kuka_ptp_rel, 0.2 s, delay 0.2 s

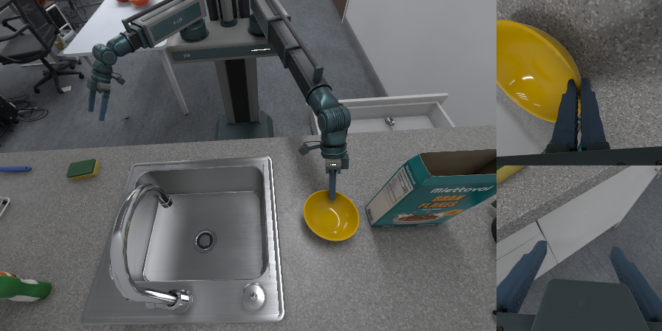R joints 40 4 23 0 -48 0, 497 -551 217, 51 -44 -74, -65 -76 0, 80. L joints 12 169 184 2 -60 64, 906 340 187, 50 8 -87, -85 27 -46, 3. Torso joints 664. Camera 1213 125 836, -55 -6 -83, 1 100 -7

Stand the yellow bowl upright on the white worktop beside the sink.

L: GRIP(40.0)
